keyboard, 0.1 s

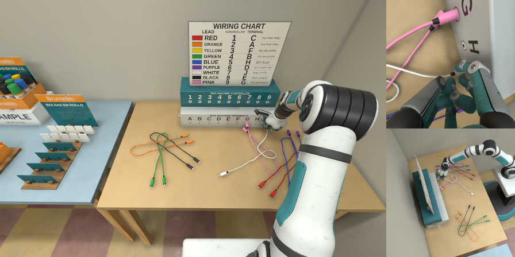R 400 674 672, 0 95 32, 95 -10 28, 19, tips 0 23 109, 25 -8 147, 16 21 147, 2 -2 127, 22 10 84. Base. Head 0 45. Camera 1557, 0 71 71, 100 0 0

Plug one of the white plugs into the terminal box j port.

> s2 z10
